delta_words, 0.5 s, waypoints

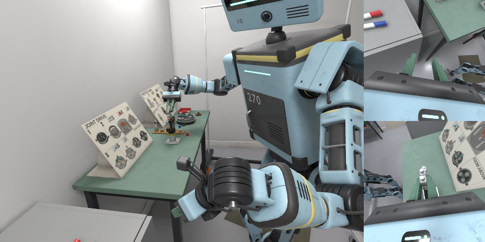R -98 341 1198, -17 64 -75, -98 0 21, 14. L -22 382 430, -46 71 53, 75 0 66, 41. Base. Camera 1354, -2 33 94, 100 7 0

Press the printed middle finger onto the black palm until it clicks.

R left 1 up 3 away 1 cw 1 open 14 L up 1 tipaway 0 B500500500
